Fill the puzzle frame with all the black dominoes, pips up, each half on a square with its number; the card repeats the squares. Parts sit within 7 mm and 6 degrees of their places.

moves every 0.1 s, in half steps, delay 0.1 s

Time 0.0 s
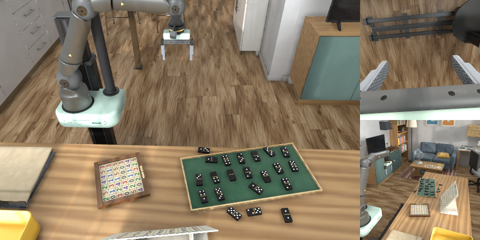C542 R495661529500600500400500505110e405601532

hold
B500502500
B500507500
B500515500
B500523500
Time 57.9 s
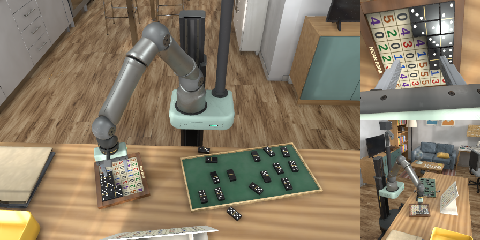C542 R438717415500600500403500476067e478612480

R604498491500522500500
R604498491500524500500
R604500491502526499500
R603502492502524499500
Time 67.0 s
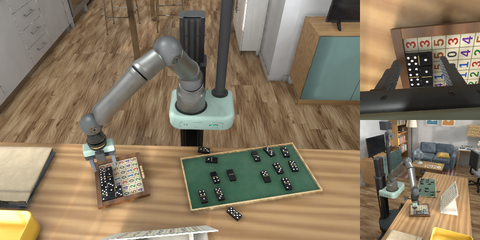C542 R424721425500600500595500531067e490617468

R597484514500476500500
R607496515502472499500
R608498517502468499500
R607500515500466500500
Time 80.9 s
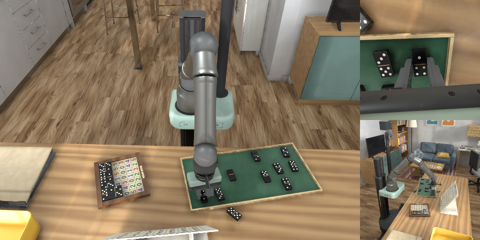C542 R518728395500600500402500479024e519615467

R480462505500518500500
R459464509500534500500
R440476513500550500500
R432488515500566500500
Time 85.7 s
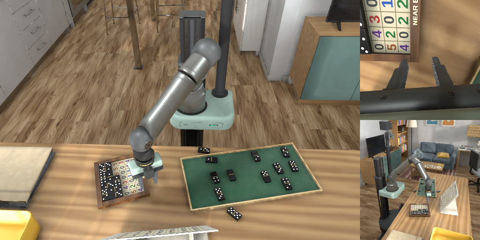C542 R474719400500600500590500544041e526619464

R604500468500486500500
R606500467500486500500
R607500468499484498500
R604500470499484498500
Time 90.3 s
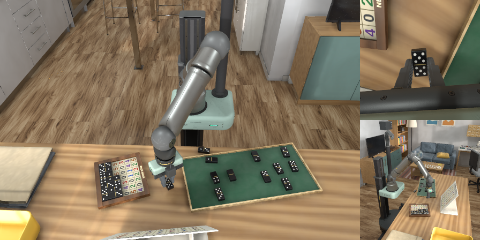C542 R483718404500600500587500549024e528615469

R399500542500514500500
R401500541500514500500
R400500539500512500500
R400500539500512500500
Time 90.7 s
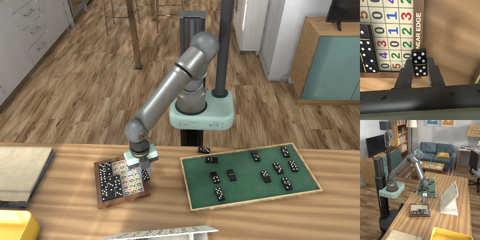C542 R458718415500600500592500538024e515615466

R403504540501512502500
R411508537501510502500
R429514529500506500500
R450516518500504500500
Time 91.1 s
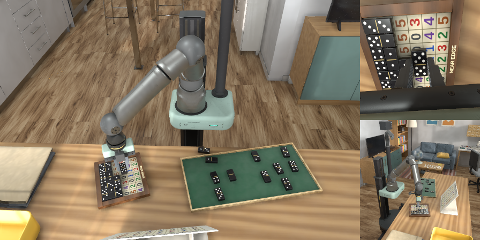C542 R439719422500600500595500531024e507617464

R476510510
R493504504
hold
hold
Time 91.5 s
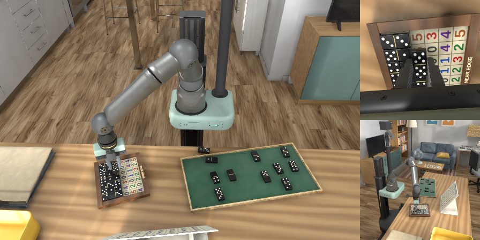C542 R432721425500600500595500530024e502619463

R500510500
R500520500
R498518497
R497510495
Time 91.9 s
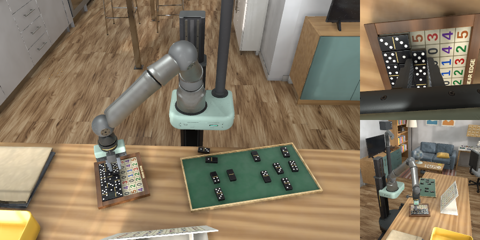C542 R432725425500600501595500530024e501620461

hold
R500502500
hold
hold
R500500500500500500517
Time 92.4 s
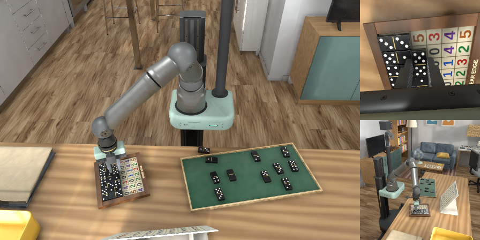C542 R432725425500600500595500530024e501621461

hold
hold
hold
R500496500
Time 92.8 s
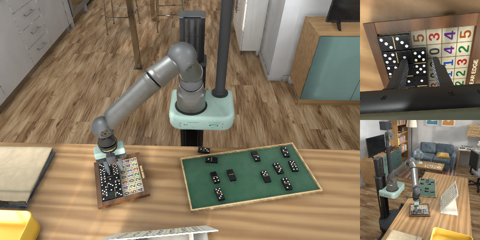C542 R432725425500600500595500530041e501621461

R502480499
R509464499500498500500
R539462500500488500500
R572470496500474500500
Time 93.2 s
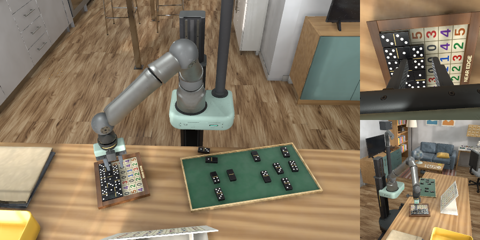C542 R436719425500600500594500533041e504617465

R596482493500458500500
R605494495500446500500
R609500495500438500500
R609500495500434500500
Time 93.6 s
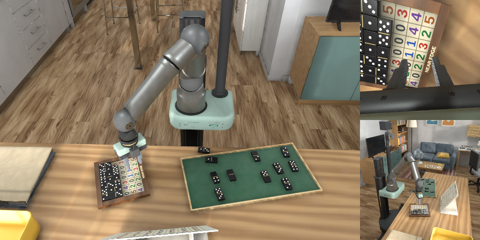C542 R458717423500600500574500567041e514609475

R609500495502432499500
R609500495502432499500
R609500495500432500500
R609500495499432498500
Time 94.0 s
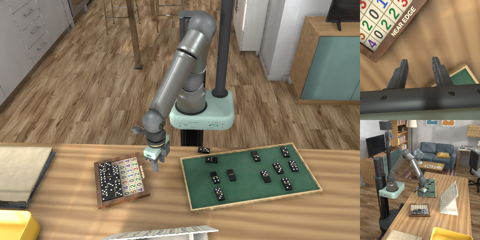C542 R480717422499600500536500593041e519605482

R609500495501434497500
R609500495502434499500e527492521
R609500495500432500500
R609500495500432500500
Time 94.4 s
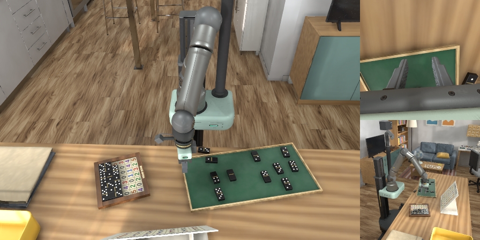C542 R507717421500600500478500597041e525602489

R609500495500432500500
R611500494500432500500
R608500493499434498500
R608500493501434497500
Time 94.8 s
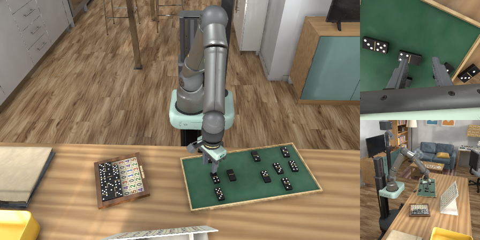C542 R531717419500600500432500573041e530602490

R609500495502432499500
R609500495500432500500
R607500496500432500500
R609500495500434500500
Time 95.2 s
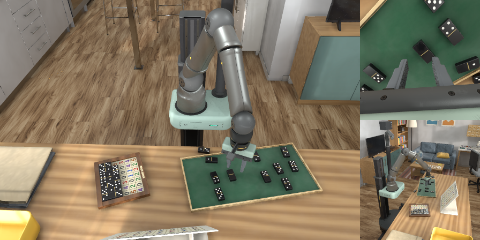C542 R556717418500600500404500528041e536605488

R606504494499440498500
R597506495499448498500
R578512498500462500500
R553516499500476500500
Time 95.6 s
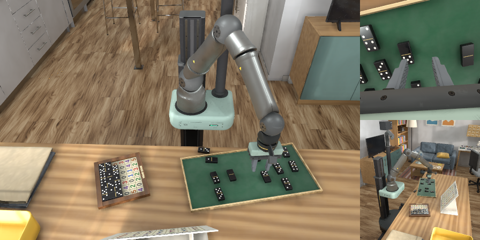C542 R575718417500600500400500491041e541608485

R527512498
R509504499
R500500500500500500500
hold
R500504500
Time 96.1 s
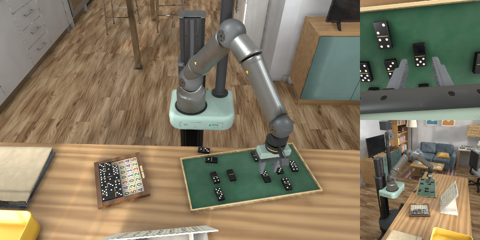C542 R580720417500600500401500484041e545611483

R500520500500498500500
R500536500
R499538498e514514489
R500530500
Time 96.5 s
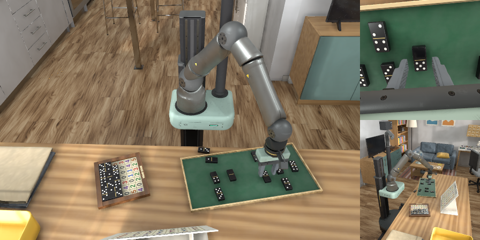C542 R580725416500600500401500483041e546612481

R501516502
R500504500
hold
hold
R500500500500500500475
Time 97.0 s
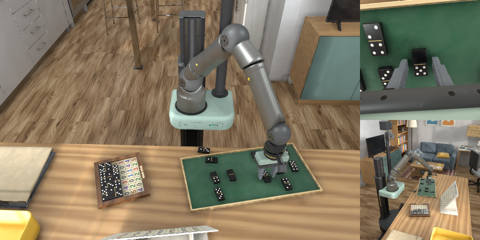C542 R580728417500600500401500483041e547614480

hold
hold
hold
R498490501
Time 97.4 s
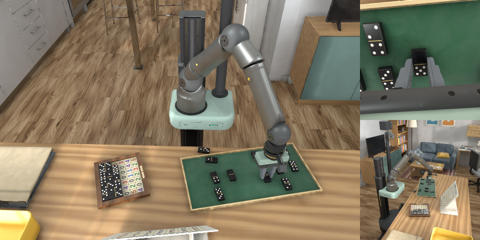C542 R581728417500600500401500483024e547614480

R497472499
R480458498500504500500
R451458492500510500500
R424468490502518499500
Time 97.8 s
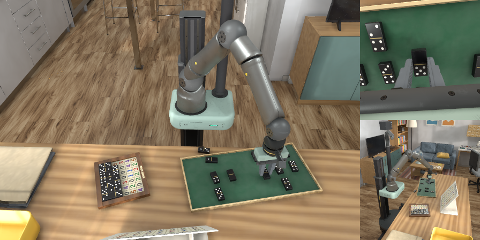C542 R575720416500600500401500487024e543610483

R406484487502526499500
R396494486500530500500
R394498487500534500500
R394500487500536500500
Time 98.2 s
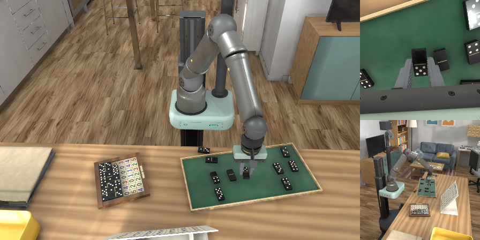C542 R553718413500600500400500509024e534606484

R394500487498536501500
R394500487501536502500
R396500486501534502500
R396500486500534500500
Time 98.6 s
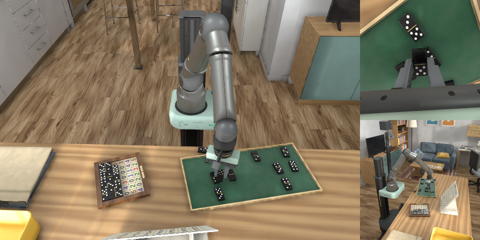C542 R532718411500600500406500533024e529605483

R394500487500536500500
R393500485500536500500
R396500486498536501500e480508482
R397500487498536501500
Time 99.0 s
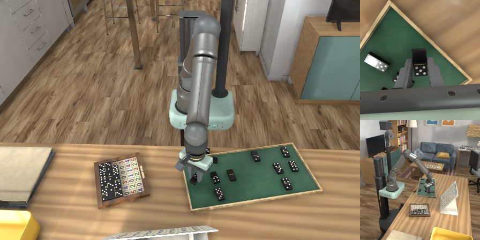C542 R506718407500600500420500561024e521606479

R397500487501534502500
R394500487501536502500
R393500485500536500500
R394500487500536500500
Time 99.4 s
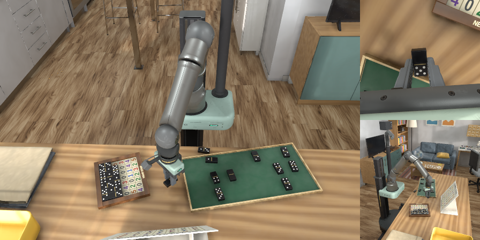C542 R485718405500600500437500578024e516609475

R396500486498536501500
R398502486498532501500
R399506488500530500500
R415512490500524500500
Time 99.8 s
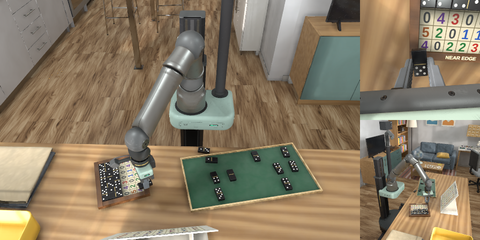C542 R462719402500600500460500592024e508614468

R438516490498516501500
R462514495498508501500
R485508498
hold
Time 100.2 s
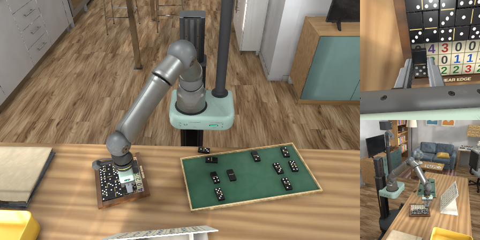C542 R450722401500600500470500595024e500620462

hold
hold
R500508500
R500516500
R499522498
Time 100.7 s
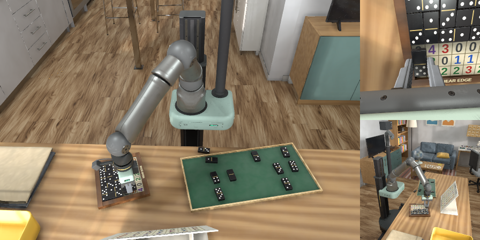C542 R450722401500600500470500595024e500620462

R496522498
R497514495
R500504496
hold
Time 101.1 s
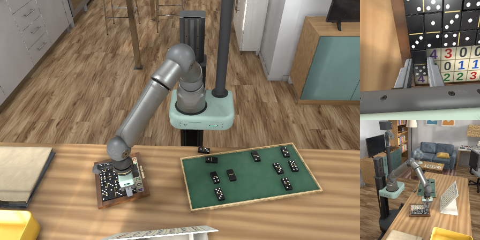C542 R449726400500600500470500595024e500622460

hold
R502500499500500500517
hold
hold
hold
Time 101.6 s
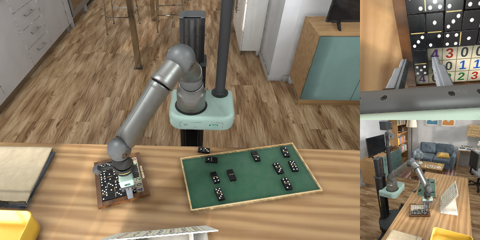C542 R450726400500600500470500595041e500622460

R500490500
R503472501
R521458504500498500500
R552458509500492500500
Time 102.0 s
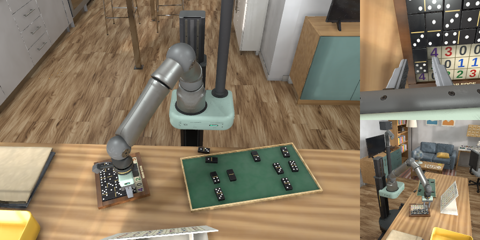C542 R450724400500600500470500595041e500621461

R579470515500482500500
R596484519500476500500
R606494520502472499500
R608498521502468499500e547474535
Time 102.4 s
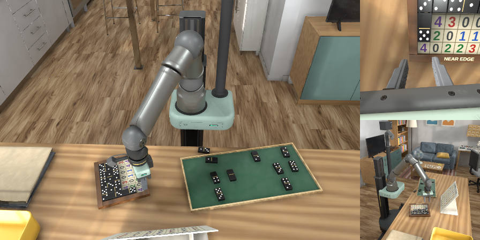C542 R469717403500600499456500590041e510611471

R608500521500466500500
R608500521500466500500
R606500520500468500500
R606500520502468499500
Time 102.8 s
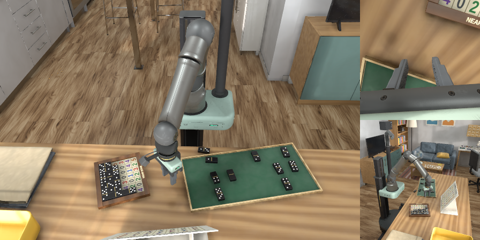C542 R493717408500600499435500576041e519606479

R606500520502466499500
R608500521500466500500
R608500521500466500500
R606500520500468500500
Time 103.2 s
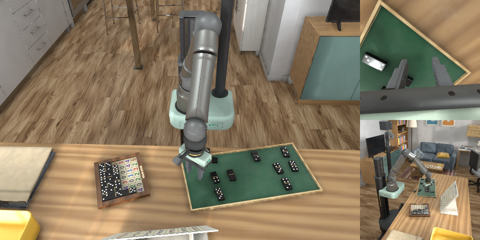C542 R517717412500600500417500556041e525604485

R607500519500468500500
R608500521502466499500
R606500520502466499500
R606500520500468500500
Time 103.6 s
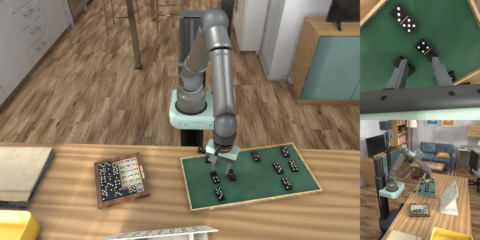C542 R538717416500600500407500536041e530603488

R608500521499468498500
R607500519500466500500
R607500519500466500500
R608502521500466500500
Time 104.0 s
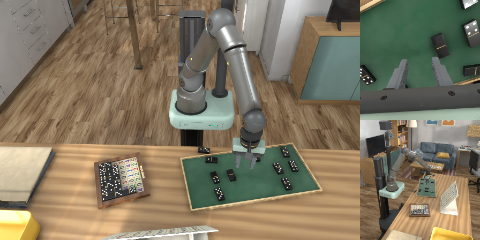C542 R562717420500600500401500511041e537605489

R603502520500470500500
R600504519501472497500
R587508517501478497500e541520499
R567516514500486500500e538520498
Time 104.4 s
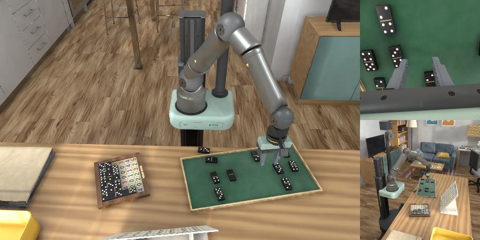C542 R585717425500600500401500487041e545608488

R542516508500492500500
hold
hold
hold
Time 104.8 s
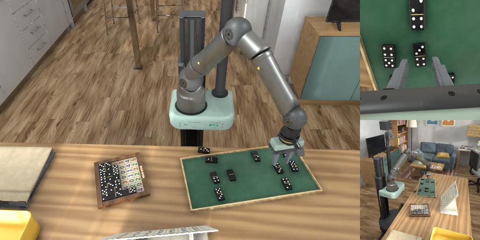C542 R595720427500600500402500480041e550611487

R500500500
R500504500
R500520500500498500500
R500536500
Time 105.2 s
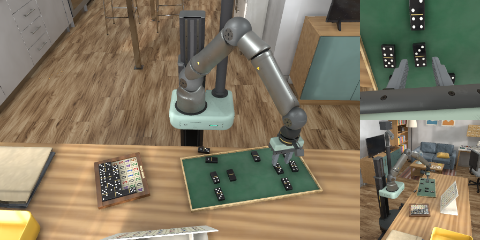C542 R595721427500600500402500480041e550611487

R500538500
R500530500
R500516500
hold
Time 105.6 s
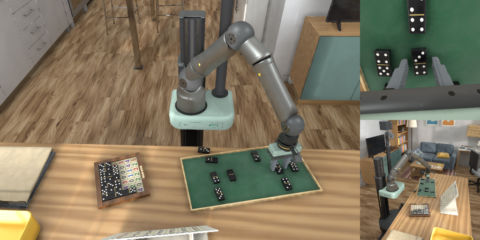C542 R595728427500600500402500479041e553614485

hold
R500500500500500500475
hold
hold
hold
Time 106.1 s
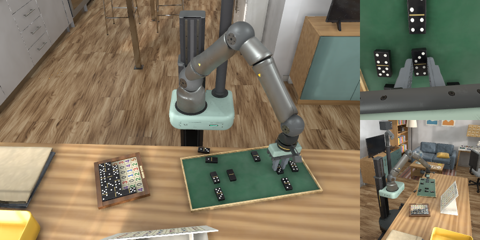C542 R595728427500600500402500479024e553614484

R500498500
R498482501
R493464500500502500500
R466456495500512500500
R438460490500526500500
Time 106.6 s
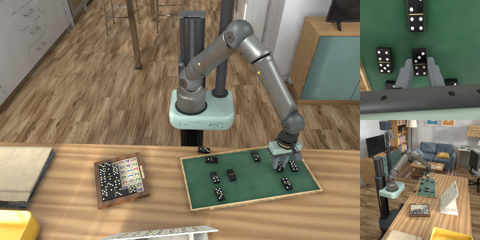C542 R593723426500600500402500481024e549611487

R414474489500540500500
R401490487500550500500
R397498487500558500500
R397500487501562502500
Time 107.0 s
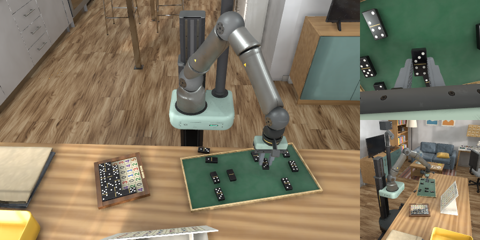C542 R577718424500600500400500508024e543607490

R398500486501562502500
R396500486500562500500
R395500488500564500500
R397500487500564500500
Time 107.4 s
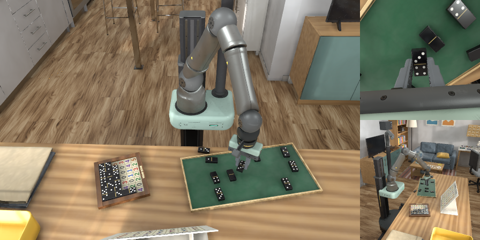C542 R551718421500600500419500559024e535603491

R397500485501562502500
R398500486501562502500
R397500487498564501500
R397500487498564501500e489504486
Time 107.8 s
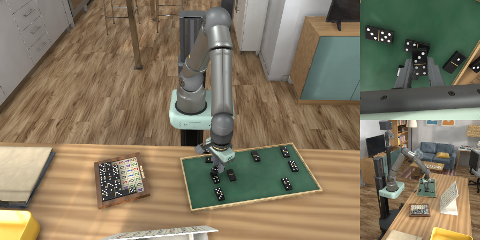C542 R528718419500600500457500590024e530603489

R398500486500562500500
R398500486500562500500
R397500487501562502500
R398500486501562502500
